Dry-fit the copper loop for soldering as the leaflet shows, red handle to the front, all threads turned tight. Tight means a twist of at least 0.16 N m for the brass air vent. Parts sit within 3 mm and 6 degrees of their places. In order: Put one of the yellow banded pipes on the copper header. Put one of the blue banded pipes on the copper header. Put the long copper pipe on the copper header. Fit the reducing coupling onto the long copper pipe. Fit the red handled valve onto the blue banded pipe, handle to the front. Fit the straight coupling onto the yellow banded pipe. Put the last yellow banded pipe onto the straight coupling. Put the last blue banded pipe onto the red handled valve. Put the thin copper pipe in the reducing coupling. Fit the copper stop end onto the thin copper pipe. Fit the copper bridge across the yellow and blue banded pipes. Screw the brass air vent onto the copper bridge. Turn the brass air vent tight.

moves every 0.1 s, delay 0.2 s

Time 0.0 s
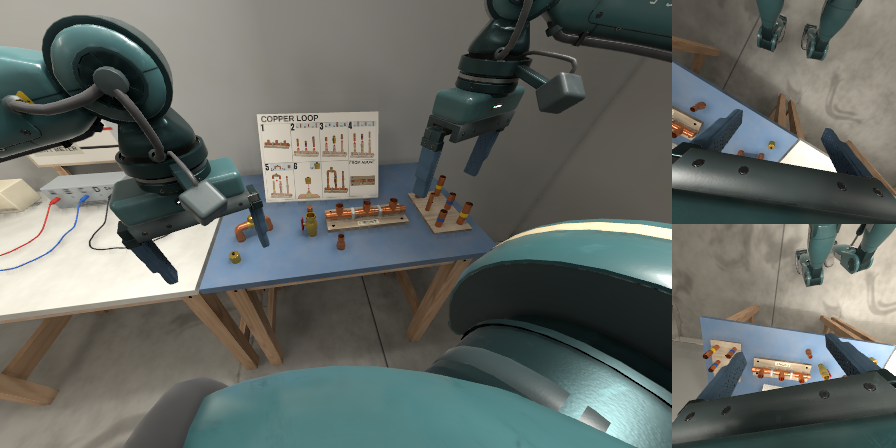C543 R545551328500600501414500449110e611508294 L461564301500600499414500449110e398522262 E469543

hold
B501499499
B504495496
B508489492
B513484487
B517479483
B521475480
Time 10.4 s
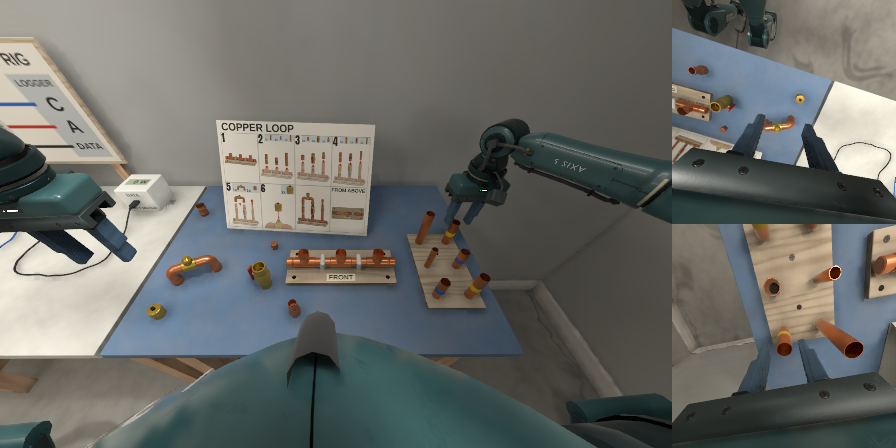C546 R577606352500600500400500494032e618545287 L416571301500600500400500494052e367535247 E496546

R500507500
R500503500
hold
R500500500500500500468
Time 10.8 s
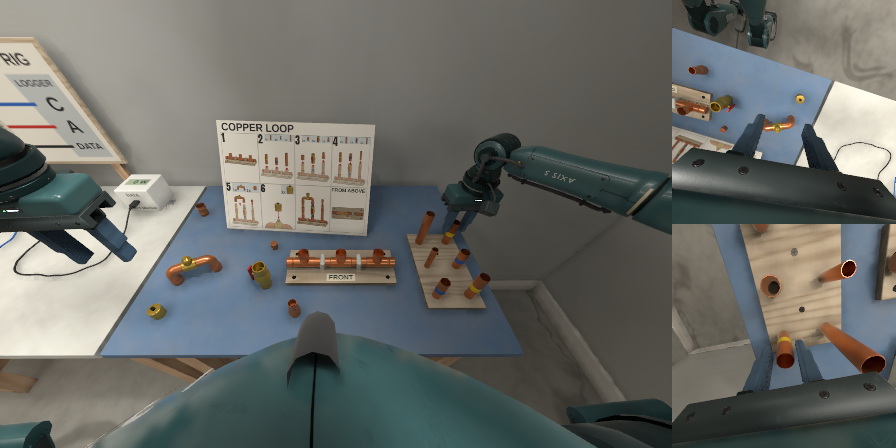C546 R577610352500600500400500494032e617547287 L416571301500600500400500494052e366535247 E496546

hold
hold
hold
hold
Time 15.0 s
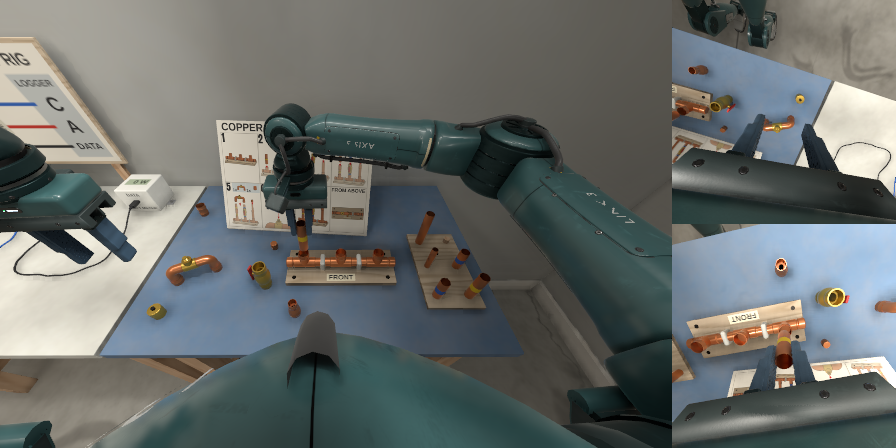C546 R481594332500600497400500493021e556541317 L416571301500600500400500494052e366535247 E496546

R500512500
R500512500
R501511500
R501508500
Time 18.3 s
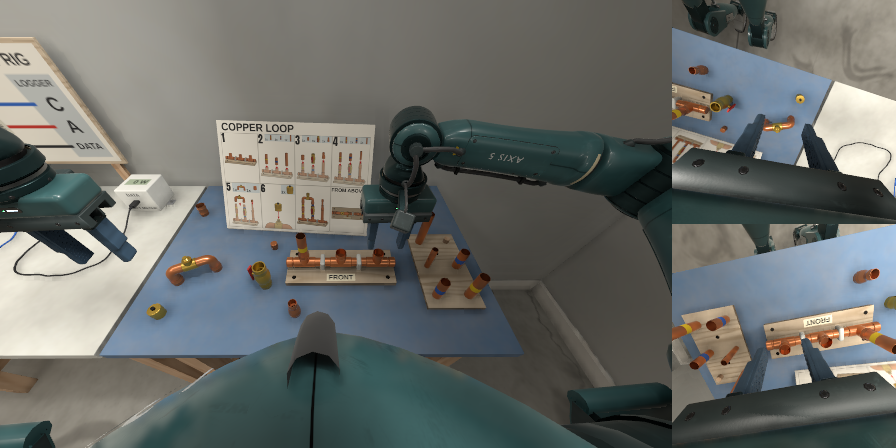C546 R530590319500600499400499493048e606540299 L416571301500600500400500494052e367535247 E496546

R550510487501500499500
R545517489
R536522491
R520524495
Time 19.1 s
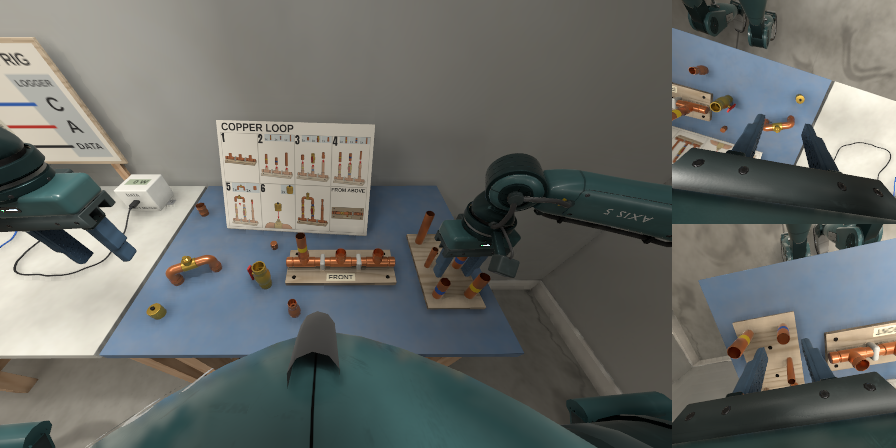C546 R558602312500600500400500493048e625543276 L416571301500600500400500494052e367535247 E496546

hold
hold
R500507499500500500495
R500515499500500500492
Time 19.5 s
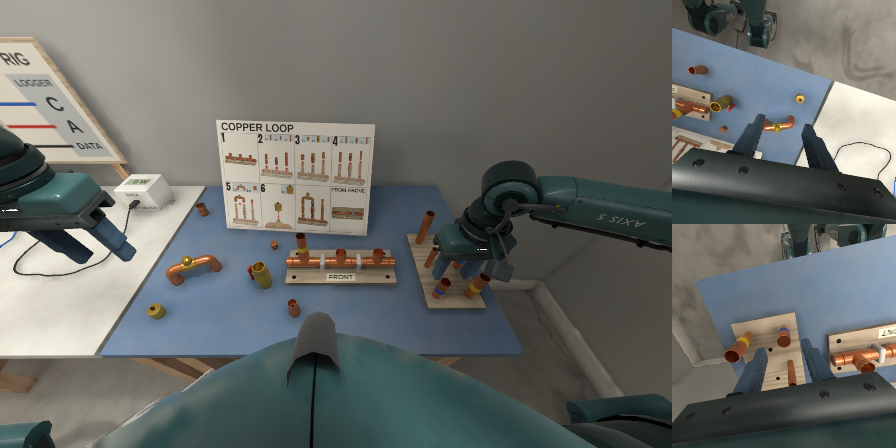C546 R558603312500600500400500494048e625543276 L416571301500600500400500494052e367535247 E496546

R501523499
R501525499500500500492
R500522499
R500515500
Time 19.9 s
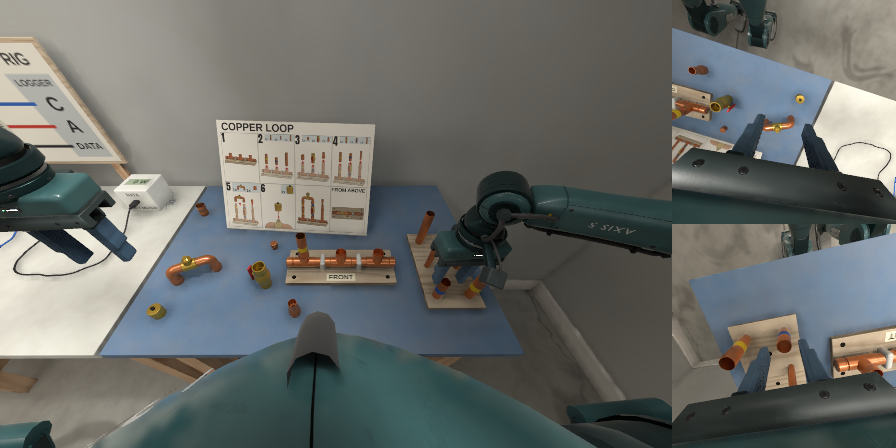C546 R558610311500600500400500494036e625546276 L416571301500600500400500494052e367535247 E496546

R500508500
hold
hold
R500499500500500500468
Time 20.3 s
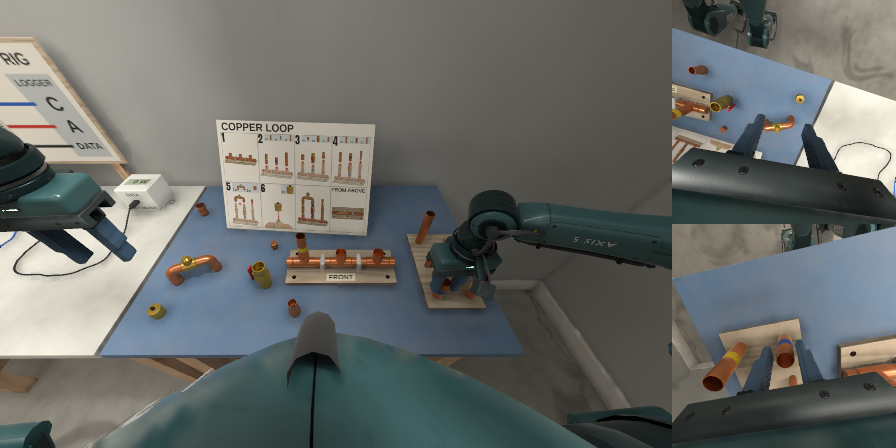C546 R558616311500600500400500494032e625548276 L416571301500600500400500494052e366535247 E496546

hold
hold
hold
hold
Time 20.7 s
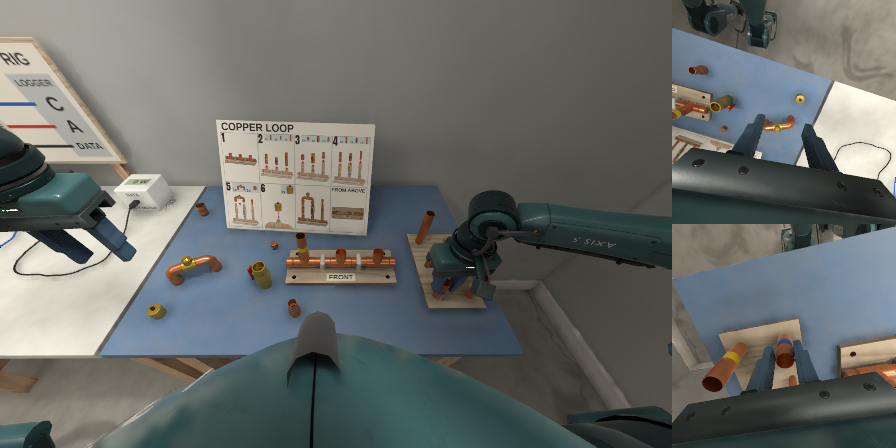C546 R558615311500600500400500494021e625547276 L416571301500600500400500494052e367535247 E496546

hold
R500492500
R499484501
R494474503
R487469505
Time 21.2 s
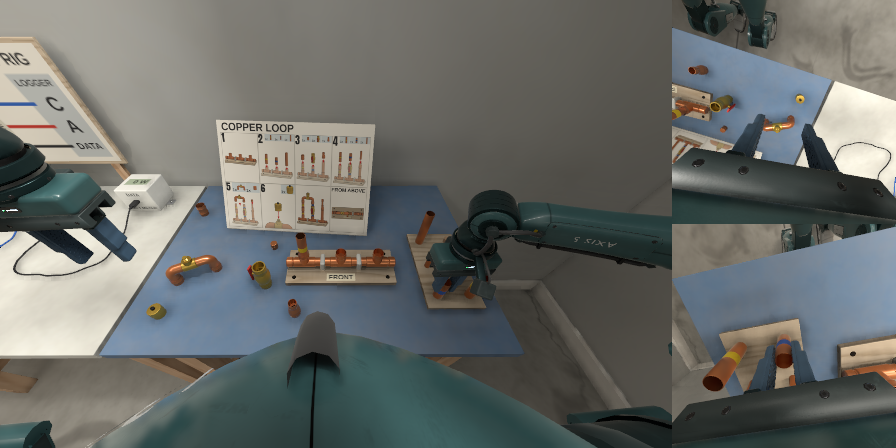C546 R558613311500600500400500494021e625547276 L416571301500600500400500494052e366535247 E496546

R473468511e485489527
R461473515
R454478518
R452482519499500501500
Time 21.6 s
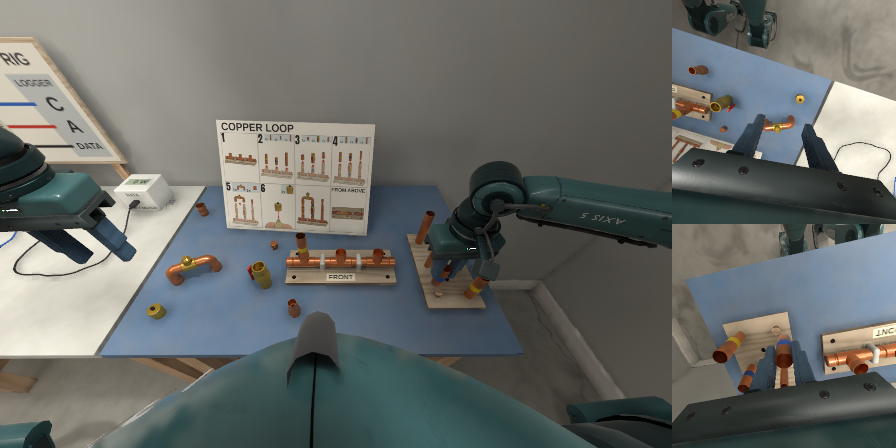C546 R551601315500600500400500494021e618543287 L416571301500600500400500494052e366535247 E496546

R452484520
R451485520
R451485520
R451486519
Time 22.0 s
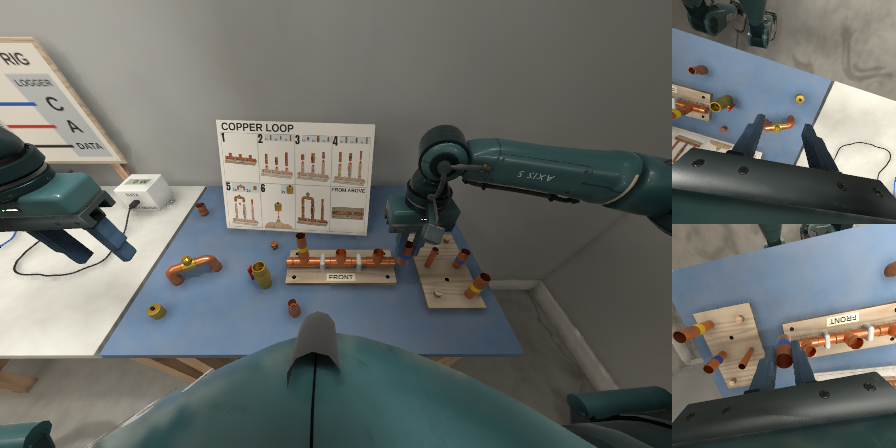C546 R531593323500600499400500494021e601541303 L416571301500600500400500494052e366535247 E496546

R453490519
R456495518
R470505513
R484514507
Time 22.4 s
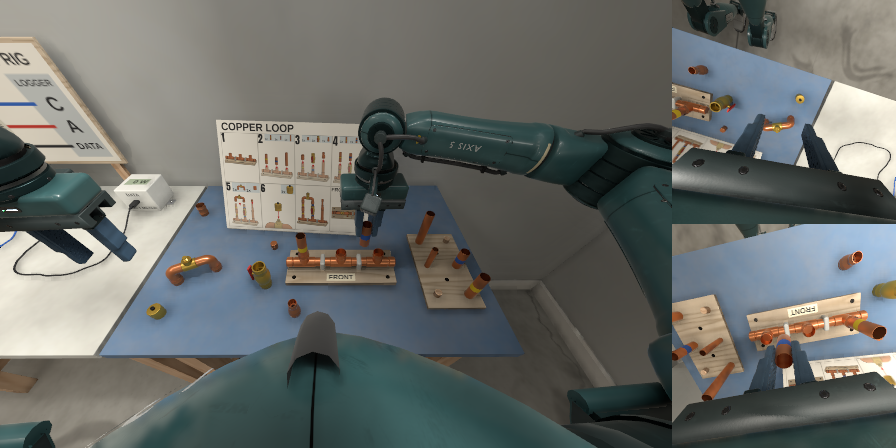C546 R511589331501600500400501494021e582539313 L416571301500600500400500494052e367535247 E496546

R495515503
R499510501
R500507500
R500505499
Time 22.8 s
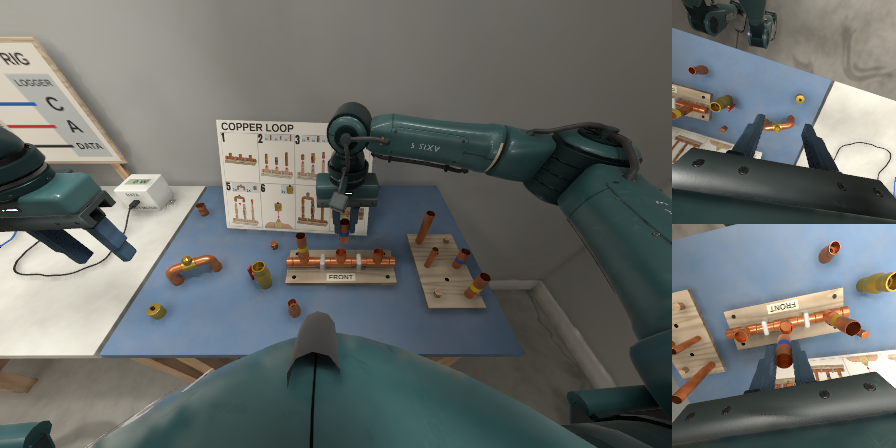C546 R504593333500600500400500494021e578542314 L416571301500600500400500494052e366535247 E496546

hold
R501501500
hold
R500500500
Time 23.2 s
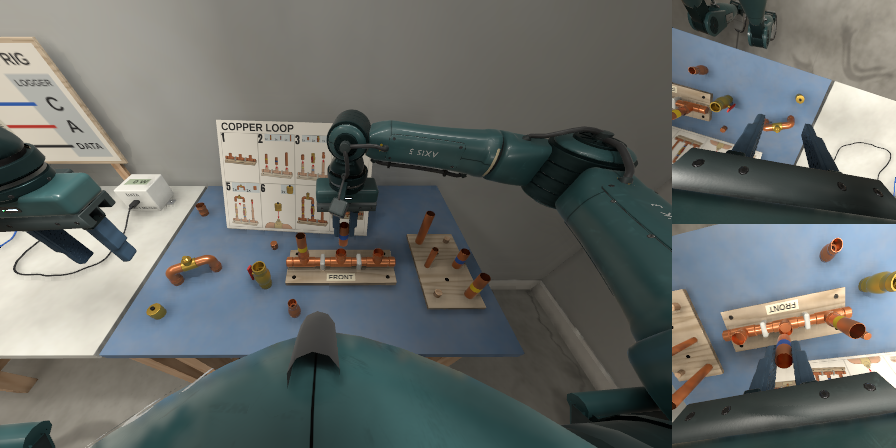C546 R504594333500600500400500494021e578542314 L416571301500600500400500494052e367535247 E496546

hold
R498503497499500500500
R497507495498500500500
R497511495
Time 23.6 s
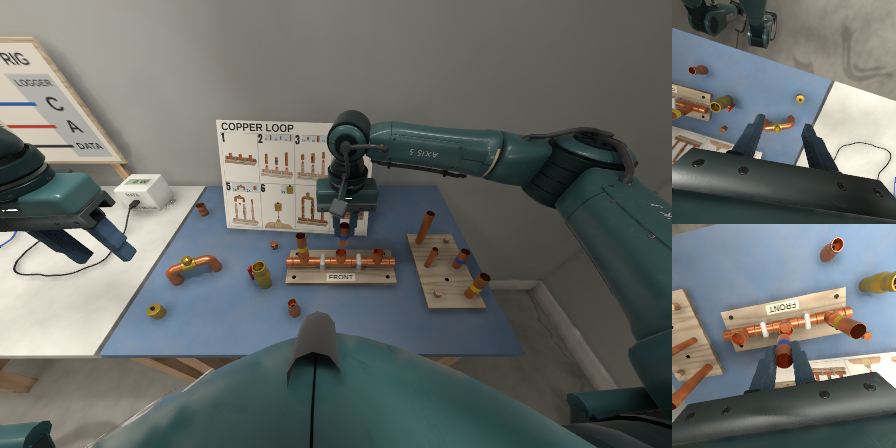C546 R504595333500600499400500494021e578543314 L416571301500600500400500494052e367535247 E496546

R499512497498500500500
R500512499
R500512500
R500512500
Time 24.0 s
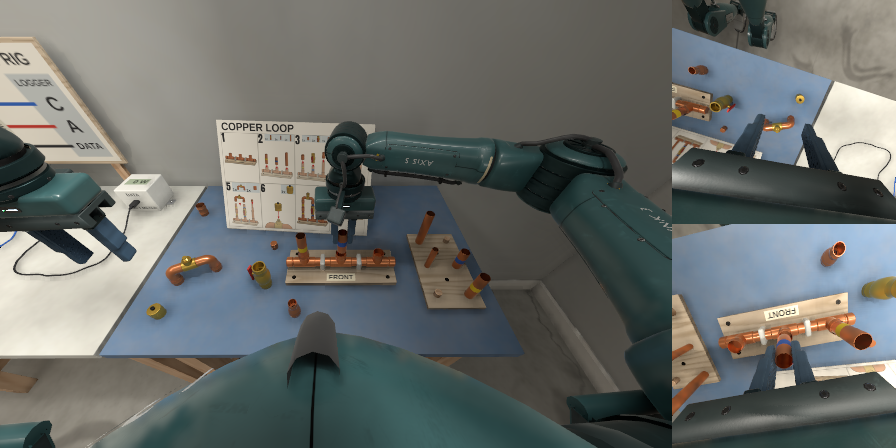C546 R504600331500600497400500494021e577545314 L416571301500600500400500494052e366535247 E496546

R500512500
R501511501
R501509501
hold
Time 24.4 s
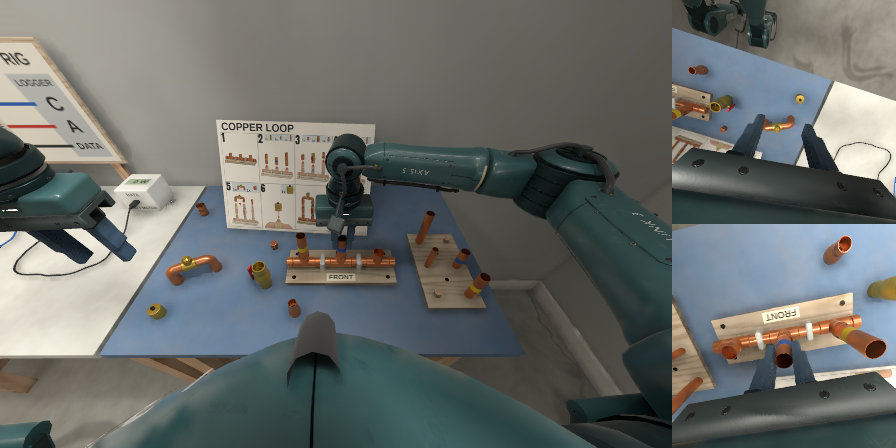C546 R503604331500600497400499494021e577548314 L416571301500600500400500494052e367535247 E496546

hold
hold
R500500500500500500500
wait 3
R500500500500500500517
hold
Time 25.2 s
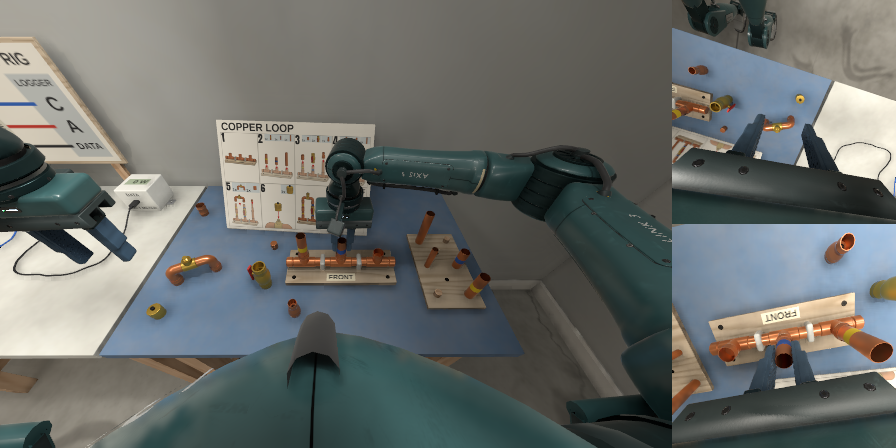C546 R503605331499600497400499494021e577548314 L416571301500600500400500494052e367535247 E496546

hold
hold
hold
hold
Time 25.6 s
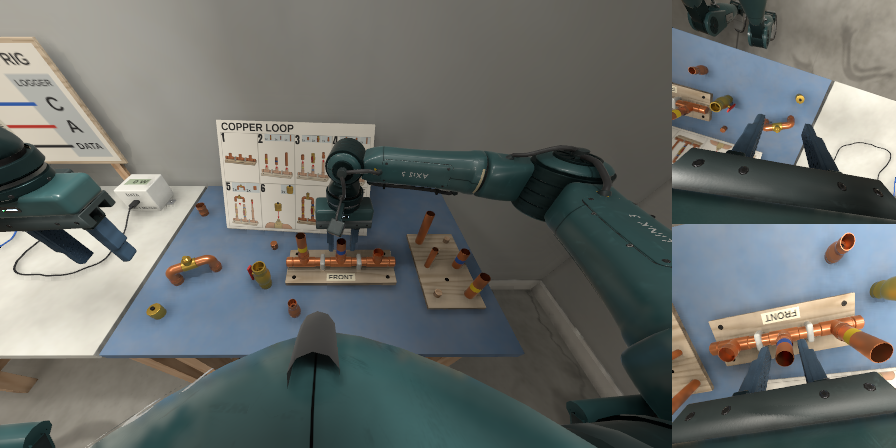C546 R503605331499600497400499494038e577548314 L416571301500600500400500494052e367535247 E496546

R500497501
R501489501
R503478501500500500510
R508466503
R518462506501500500500
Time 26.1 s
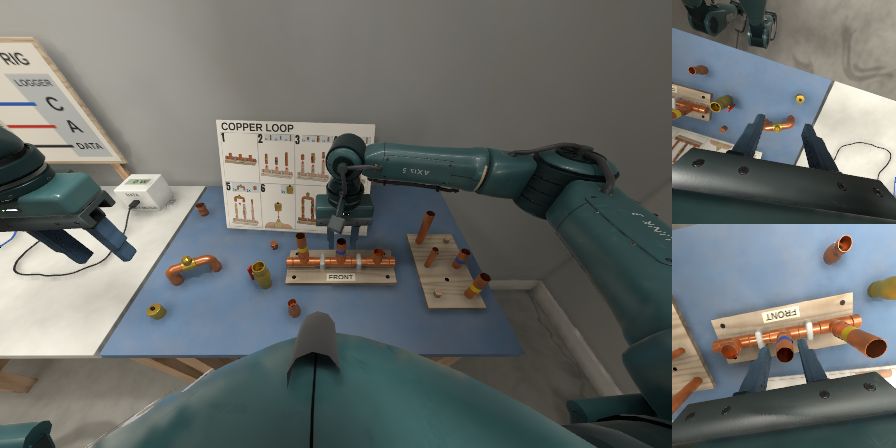C546 R504601332499600497400499494044e578546314 L416571301500600500400500494052e367535247 E496546

R533469512
R545479516
R550487518500500500500
R551490519501499500500
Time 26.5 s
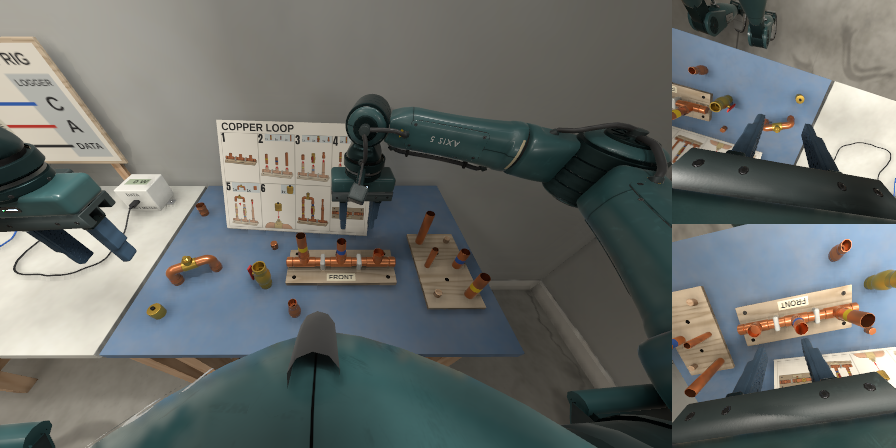C546 R516588336500600498400499494048e588540311 L416571301500600500400500494052e367535247 E496546

R552491519
R552492519501500500500
R552493519
R550496518501500499500
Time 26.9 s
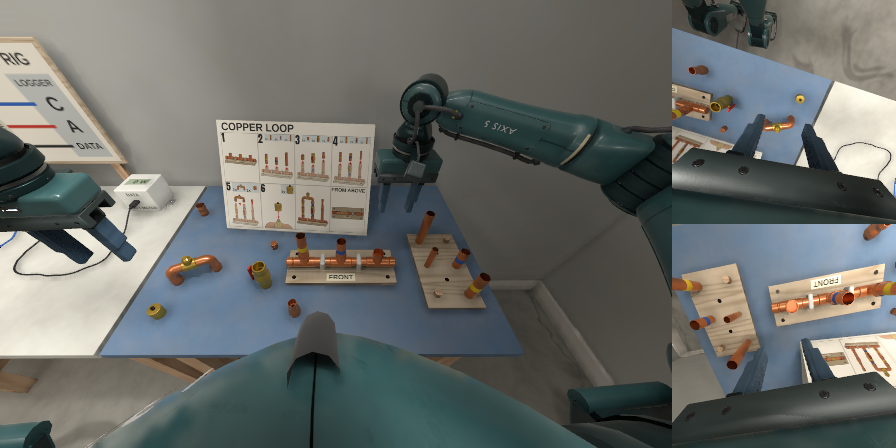C546 R538584344499600499400499494048e601539303 L416571301500600500400500494052e367535247 E496546

R547504518e519497484
R538512514501500500500e515502488
R522519508e509506492
R507520503
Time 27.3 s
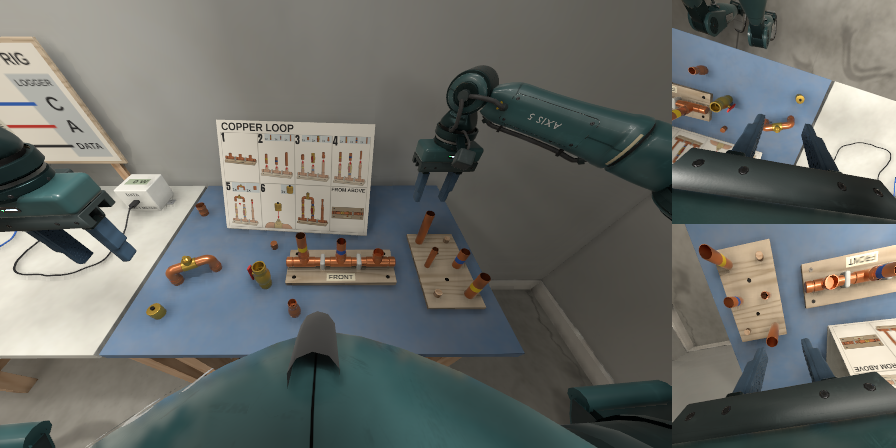C546 R557585351500600499400500493048e609538297 L416571301500600500400500494052e366535247 E496546

R500514500
R499506500
R500502500 L500500500
hold
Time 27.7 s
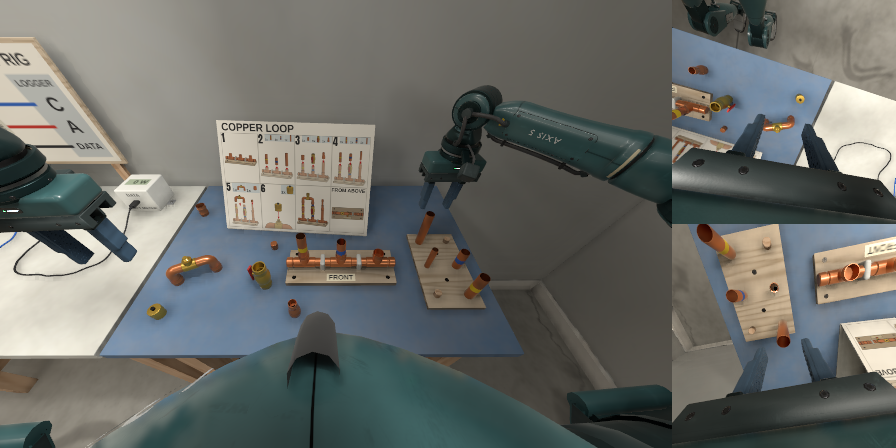C546 R558591352500600500400500493048e610541296 L416571301500600500400500494052e367535247 E496546

hold
R500507499500501499495
R500515499500501499492
R501523499500500500500
R500525499500500500492
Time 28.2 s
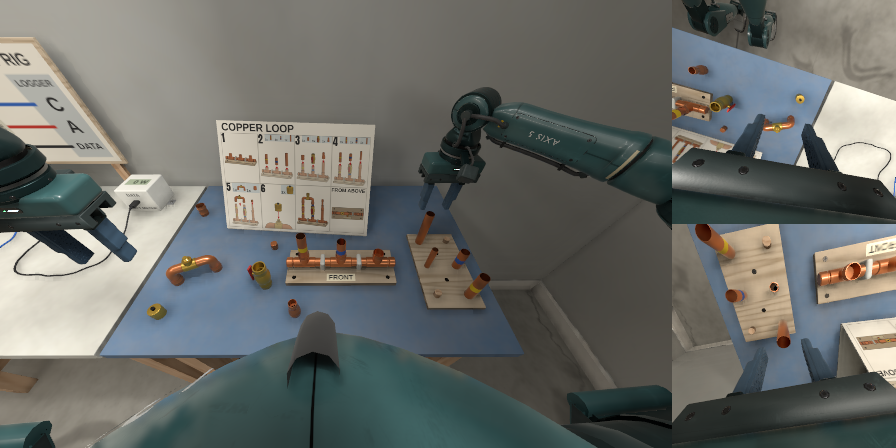C546 R558594352501600500400500494040e610542296 L416571301500600500400500494052e367535247 E496546

R501521499500500500500
R500514500
R500507501
R500503500
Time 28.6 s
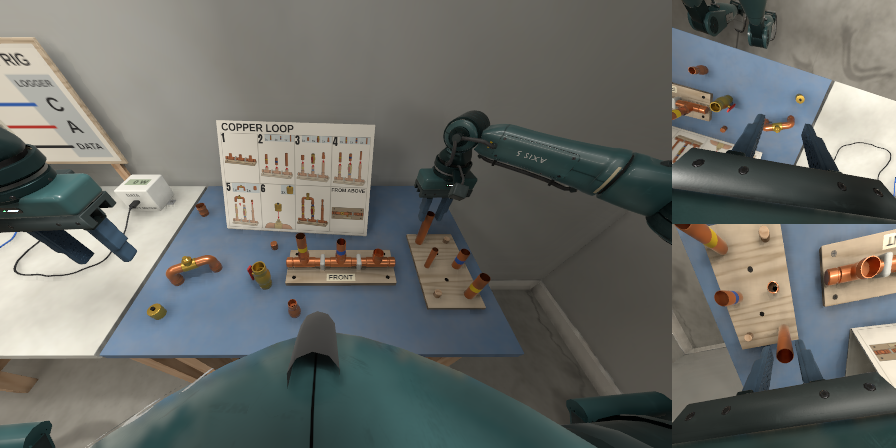C546 R558602351500600499400500494032e610545296 L416571301500600500400500494052e367535247 E496546

hold
R500500500500500500468
hold
hold
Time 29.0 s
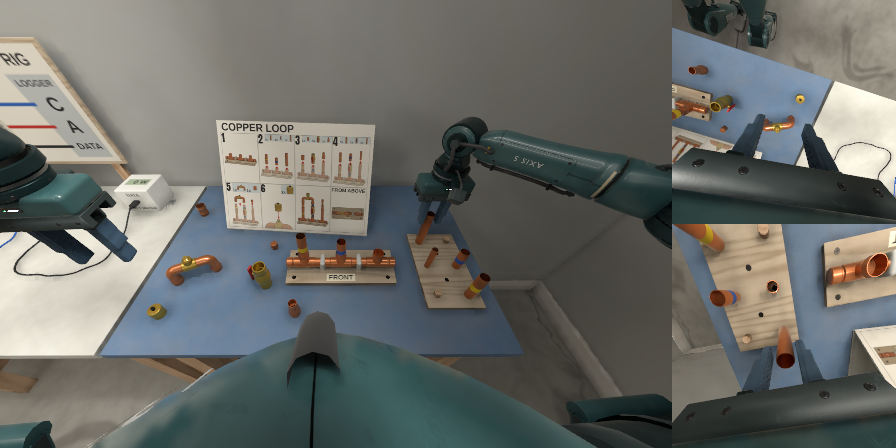C546 R558603352500600500400500494031e610546296 L416571301500600500400500494052e366535247 E496546

hold
hold
hold
R500492500
R499483499
